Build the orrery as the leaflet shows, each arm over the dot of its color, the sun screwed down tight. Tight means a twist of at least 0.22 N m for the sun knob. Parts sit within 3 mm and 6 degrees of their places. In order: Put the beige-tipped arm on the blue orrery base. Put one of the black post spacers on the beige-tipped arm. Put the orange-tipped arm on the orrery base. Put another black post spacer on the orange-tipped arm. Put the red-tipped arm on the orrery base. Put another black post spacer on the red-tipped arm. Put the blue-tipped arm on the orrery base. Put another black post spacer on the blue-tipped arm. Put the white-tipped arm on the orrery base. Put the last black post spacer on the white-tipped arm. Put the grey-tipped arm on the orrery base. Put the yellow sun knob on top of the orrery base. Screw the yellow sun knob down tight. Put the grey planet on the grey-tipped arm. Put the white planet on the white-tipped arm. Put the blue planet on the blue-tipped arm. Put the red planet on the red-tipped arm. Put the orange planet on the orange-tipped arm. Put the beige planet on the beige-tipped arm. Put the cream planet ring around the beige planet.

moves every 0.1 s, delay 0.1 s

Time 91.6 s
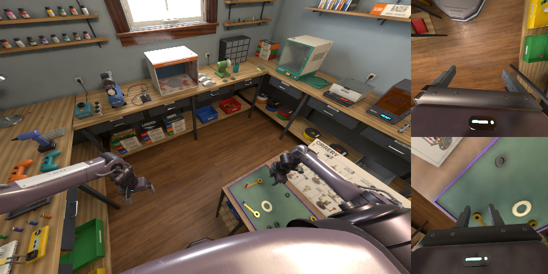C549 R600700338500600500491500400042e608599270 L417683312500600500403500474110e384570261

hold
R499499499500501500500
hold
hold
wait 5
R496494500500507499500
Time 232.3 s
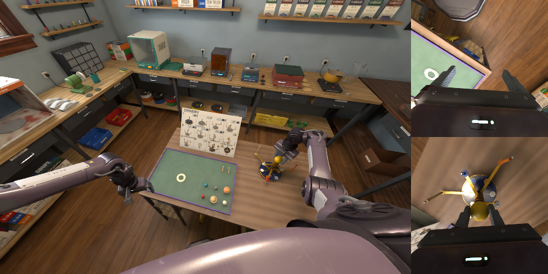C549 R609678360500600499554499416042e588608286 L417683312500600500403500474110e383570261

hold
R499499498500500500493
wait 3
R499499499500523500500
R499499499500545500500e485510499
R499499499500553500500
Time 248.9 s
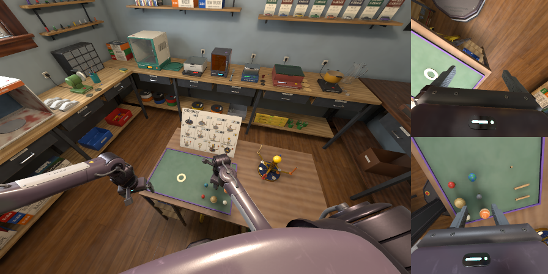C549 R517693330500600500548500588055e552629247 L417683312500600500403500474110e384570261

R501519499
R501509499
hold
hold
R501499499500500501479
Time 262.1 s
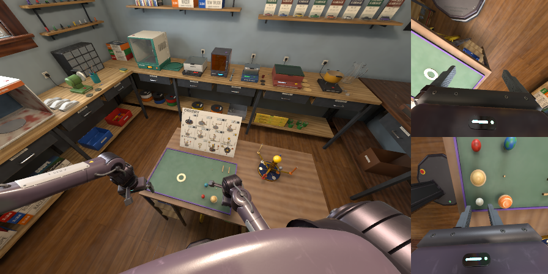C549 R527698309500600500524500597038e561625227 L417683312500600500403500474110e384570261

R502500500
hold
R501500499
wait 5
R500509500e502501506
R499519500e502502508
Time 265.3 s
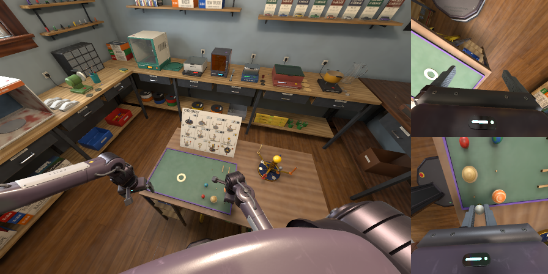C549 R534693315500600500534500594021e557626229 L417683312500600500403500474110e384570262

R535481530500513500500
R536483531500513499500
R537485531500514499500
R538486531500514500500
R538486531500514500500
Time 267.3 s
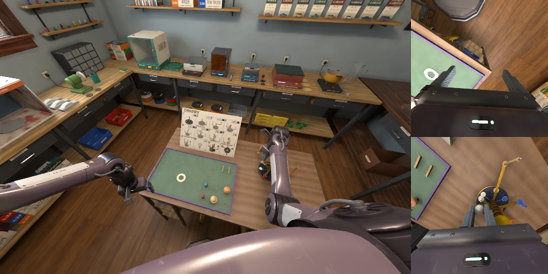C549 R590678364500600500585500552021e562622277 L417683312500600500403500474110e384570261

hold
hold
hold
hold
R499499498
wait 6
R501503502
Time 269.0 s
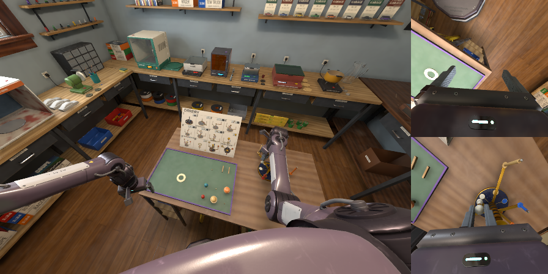C549 R590682365500600500585500552021e562621279 L417683312500600500403500474110e384570261

hold
R500500499
hold
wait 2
R500501498
R500503498500500500514
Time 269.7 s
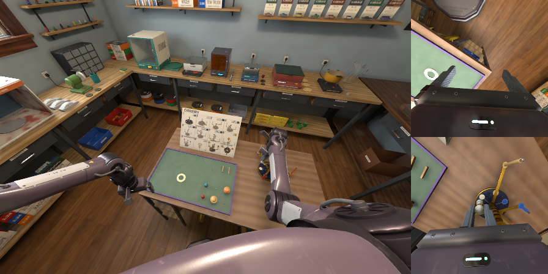C549 R591683365500600500585500552021e562621279 L417683312500600500403500474110e384570261

R499503499500500500513
hold
hold
R500497499
R500488499
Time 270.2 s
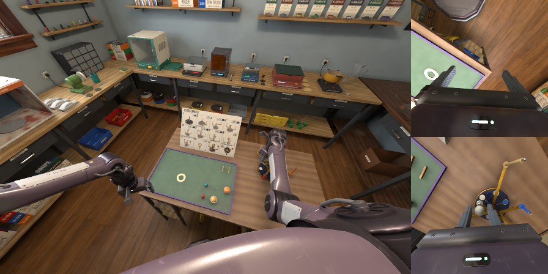C549 R590684365500600500585500552034e561621279 L417683312500600500403500474110e384570261

R498479497500500500505
R486475492500497500500
R472477486500494500500
R462483482500492500500
R458490480500491500500
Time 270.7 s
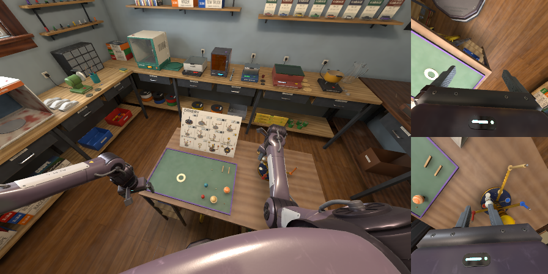C549 R577672359500600500580500560039e559624272 L417683312500600500403500474110e384570261

R459499480500491500500
R464507483500492500500
R477512489499495501500
R490514494499497501500
R498509498
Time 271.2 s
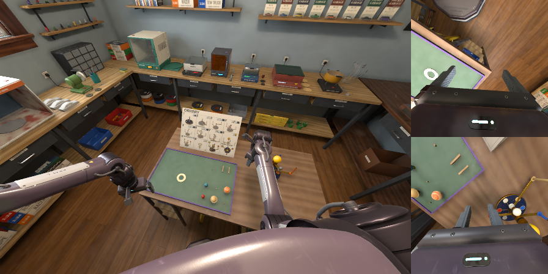C549 R564676354500600500573500568039e555627264 L417683312500600500403500474110e384570261

R500503499
hold
hold
B500500501
B497497510
B493491527
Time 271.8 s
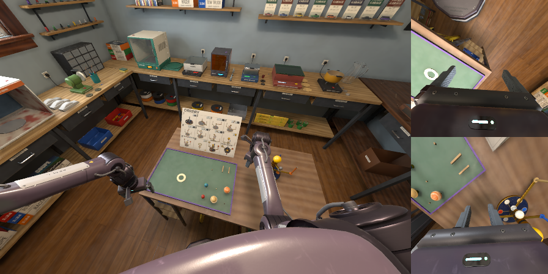C549 R564677353500600500573500568039e555627263 L417683312500600500403500474110e384570260

B489484545
B486481555
B485480559
B486481555
B488484544
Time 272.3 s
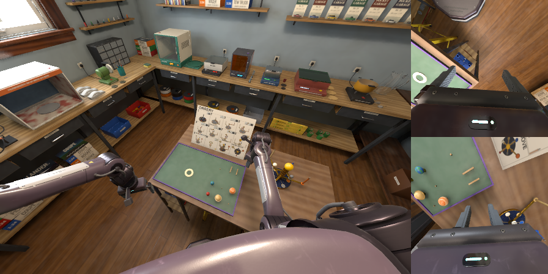C548 R564677354500600500573500568039e555627264 L417683312500600500403500474110e384570262

B493490528
B497496513
B496497514
B491494528
B485489546
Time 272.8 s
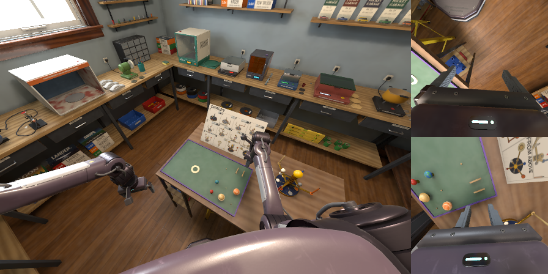C549 R564678353500600499573501568039e556627262 L417683311500600500403500474110e385570259

B482485556
B480484559
B482485555
B486488544
B492493528
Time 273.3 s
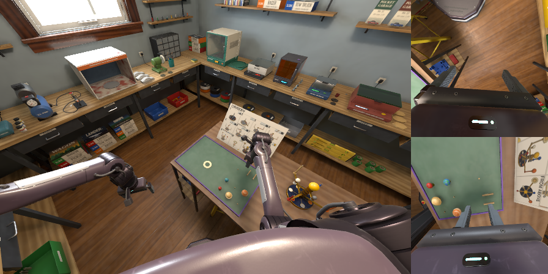C548 R564677354500600500573500568039e555627265 L417683313500600500403500474110e384570261

hold
hold
hold
hold
hold
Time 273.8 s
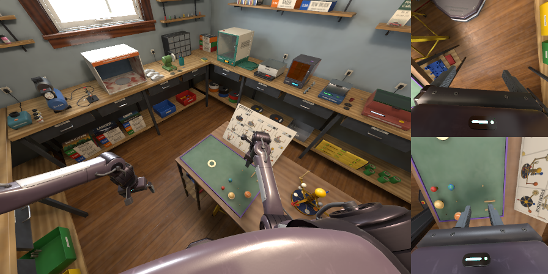C549 R564677353500600499573500568039e555627263 L417683312500600500403500474110e384570260

hold
hold
hold
hold
hold
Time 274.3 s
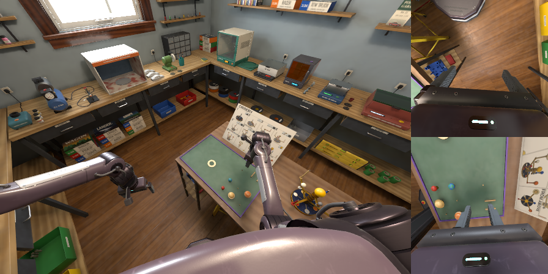C549 R564677354500600500573500568039e555627264 L417683312500600500403500474110e384570261

R492499495500498500500
R483501491500495500500
R474508487500492500500
R467516485500490500500
R464522484500489500500
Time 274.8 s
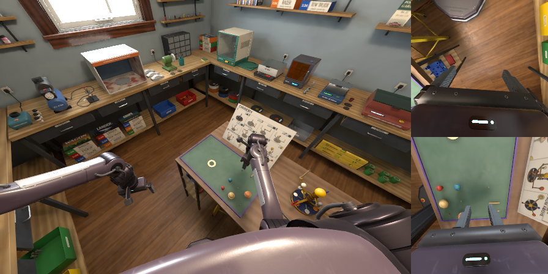C549 R555680350500600499566501575039e553628258 L417683312500600500403500474110e384570261

R465525485501488500500
R471527487501489501500
R478527489500491501500
R486522493500494500500
R494516497500497500500
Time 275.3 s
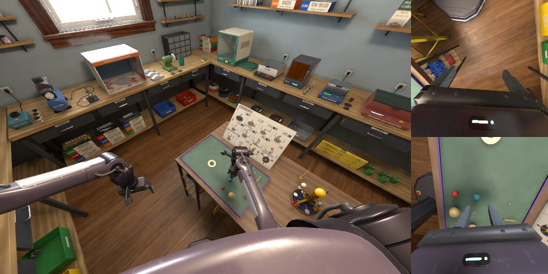C549 R539695343500600500550500587039e551629254 L417683312500600500403500474110e384570261

R499508499
hold
hold
hold
R501500499
hold
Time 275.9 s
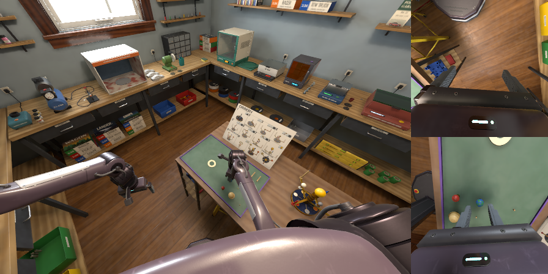C549 R538698343500600500549500587039e550629254 L417683312500600500403500474110e384570261

hold
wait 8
R503509499500499500500
R504519498
R503522498
R501519499
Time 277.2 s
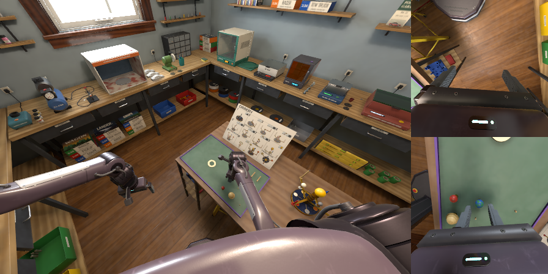C549 R539703343500600499549501587039e549628255 L417683312500600500403500474110e384570261

R500514499501500500500
R500510499
hold
hold
R501499499500500500461
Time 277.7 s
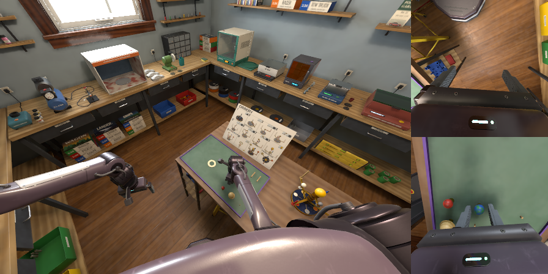C549 R539709342500600500549500587039e549628256 L417683312500600500403500474110e384570261

hold
hold
hold
hold
hold
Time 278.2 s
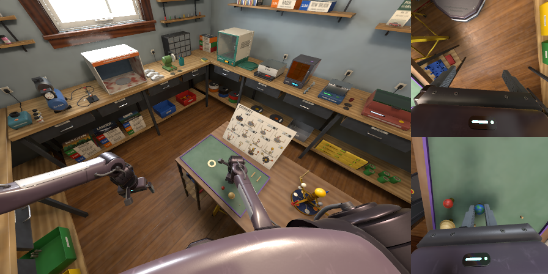C549 R539709342500600500549500587022e549628256 L417683312500600500403500474110e384570261

hold
R500494500
R501488500
R505482500500501500500
R512478499500503500500
R526477500500507500500
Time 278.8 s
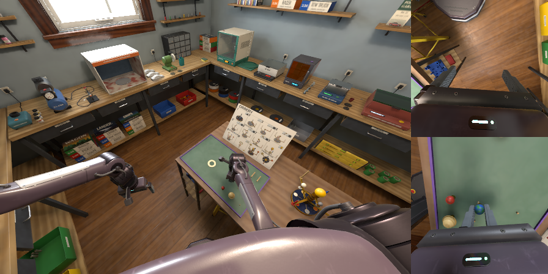C549 R542702343500600500550500586022e550628254 L417683312500600500403500474110e384570261

R539477501500510500500
R545477502500512501500
R548478502500513500500
R548479502500514500500
R548480502500514500500
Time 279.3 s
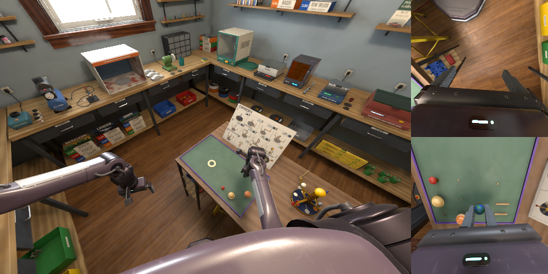C549 R565690344499600500569500572022e552629254 L417683312500600500403500474110e384570261

R548480502500514499500
R549480501499515499500
R550480499499516500500
R549481496500516500500
R549482493500515500500
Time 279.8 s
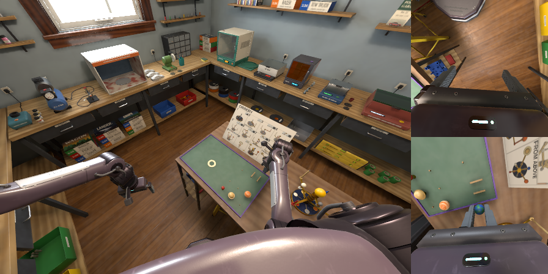C549 R592679344499600500587501549022e558628260 L417683312500600500403500474110e384570261

R549483492500515500500
R548484489500516499500
R548485486500516499500
R548486483500515500500e515496507
R548487482500515500500e515495507
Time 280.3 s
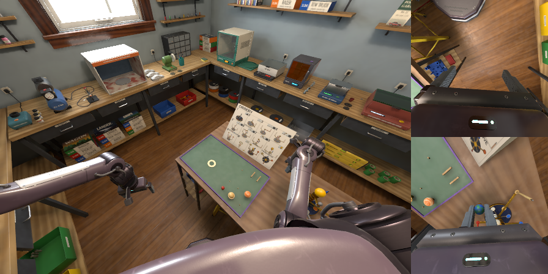C549 R622670337499600500598501519022e567625265 L417683312500600500403500474110e384570261

R546489479500515500500
R546490477500515499500
R546491476500514499500
R546493475499514500500
R545498475499513500500
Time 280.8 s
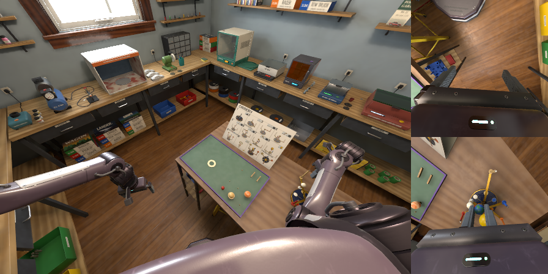C549 R645666326499600500600501493022e578622268 L417683312500600500403500474110e384570261

R544505476500512499500
R537515480500511499500
R528523484500508499500
R516523490500504499500
R506517496
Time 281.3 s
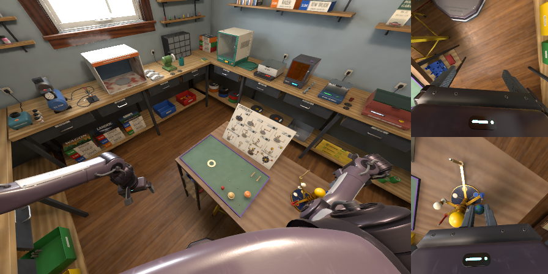C549 R663675316499600500597501476022e586617271 L416683312500600500403500474110e383570261

R500509498
R499502498
hold
hold
hold
hold
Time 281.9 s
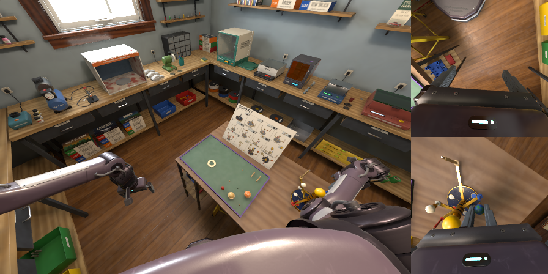C549 R663678316500600500597500476022e586617271 L417683312500600500403500474110e383570261

hold
R498499499
hold
R498499499
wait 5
R501503500
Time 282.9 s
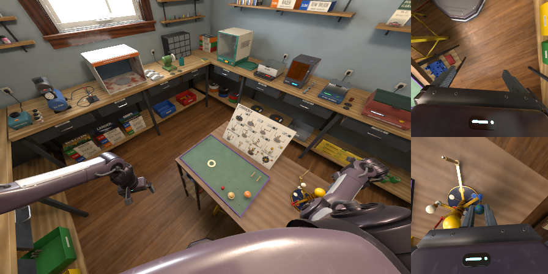C549 R663678316500600500597500476022e586617271 L417683312500600500403500474110e383570261

R502508502
R502507502
R501505500
R500505498
R499504498
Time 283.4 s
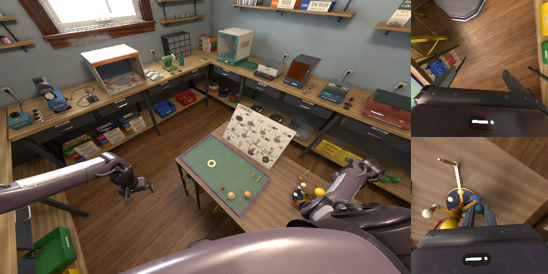C549 R664681317499600500597501476022e587616272 L416683312500600500403500474110e383570261

R499502499
hold
hold
hold
R499501499
R499503499500501500515
